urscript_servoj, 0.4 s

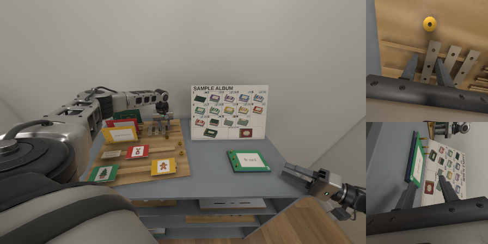R joints 72 24 -124 38 27 70 132, 567 -103 68, 11 98 -19, -17 20 96, 50. L joints 70 60 -85 61 87 -75 47, 485 488 32, 0 1 -100, -72 70 0, 37. Torso joints 468. Base. Camera 108 53 505, 63 49 -60, 62 -79 0
servoj([1.2642, 0.4248, -2.1728, 0.6663, 0.4664, 1.2252, 2.3120]) # right
rq_move(139) # right
servoj([1.2288, 1.0458, -1.4835, 1.0576, 1.5185, -1.3046, 0.8129]) # left
rq_move(168) # left
set_torso([0.468])
set_base([0.000, 0.000, 0.0000])

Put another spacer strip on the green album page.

servoj([1.2645, 0.4257, -2.1727, 0.6677, 0.4664, 1.2248, 2.3116]) # right
servoj([1.2405, 1.0544, -1.4790, 1.0714, 1.5158, -1.3204, 0.8178]) # left
rq_move(215) # left
